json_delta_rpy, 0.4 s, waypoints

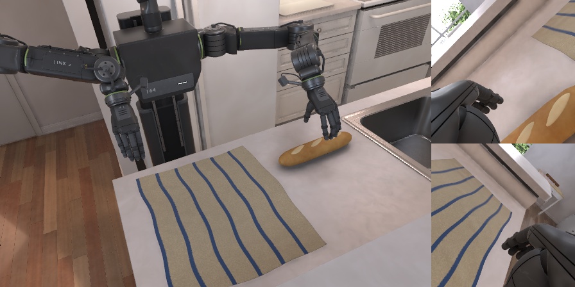R 455 -166 148, 0 0 -100, 100 0 0, 76, tips 13 -5 105, 18 84 106, 3 84 105, -10 85 102, -23 84 88. L 548 334 98, 0 0 -100, -100 -5 0, 81, tips 13 11 103, 18 -88 105, 3 -89 106, -11 -90 103, -24 -88 86. Base. Camera 1167 -177 643, -76 24 -60, 36 93 -8

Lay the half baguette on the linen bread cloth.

{"right": {"position": {"x": 0.0, "y": 0.1, "z": 0.0}, "grip": 0.95, "thumb": {"thumb_x": 0.2, "thumb_y": -0.3, "thumb_z": -0.1}, "index": {"index_x": 0.0, "index_y": -0.7, "index_z": 0.2}, "middle": {"middle_x": 0.0, "middle_y": 0.3, "middle_z": 0.0}, "ring": {"ring_x": -0.1, "ring_y": 0.1, "ring_z": 0.0}, "little": {"little_x": 0.4, "little_y": -0.2, "little_z": -0.5}}, "left": {"position": {"x": 3.7, "y": 0.5, "z": -72.0}, "rotation": {"roll": 0.0, "pitch": 0.0, "yaw": -0.2}, "thumb": {"thumb_x": -0.2, "thumb_y": -4.1, "thumb_z": 2.2}, "index": {"index_x": 0.0, "index_y": 3.0, "index_z": 1.0}, "middle": {"middle_x": 0.0, "middle_y": 3.7, "middle_z": -0.7}, "ring": {"ring_x": 0.1, "ring_y": 4.5, "ring_z": -0.9}, "little": {"little_x": 0.1, "little_y": 2.8, "little_z": 1.9}}, "base": {"forward": 0.1, "left": 0.0, "turn_left": 0.0}}
